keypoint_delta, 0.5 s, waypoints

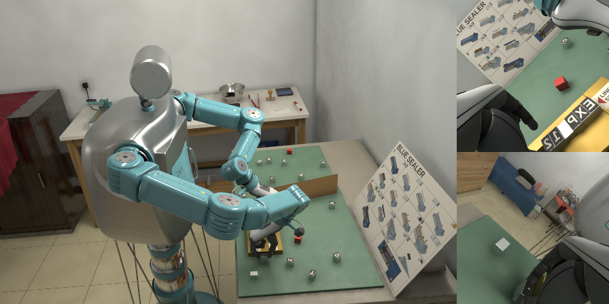R 25 876 899, 0 100 0, -100 0 3, 7, tips 15 31 124, 16 62 125, 7 44 71. L 62 849 1055, 1 100 2, -100 1 1, 21, tips 15 -21 124, 15 -71 125, 6 -44 66. Base. Camera 912, -5 48 87, 100 10 0

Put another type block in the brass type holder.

R504453531493500486513501505t502517494i502484494m500500495 L570431598495500500504500497t500501500i500499500m500500507 B500500500
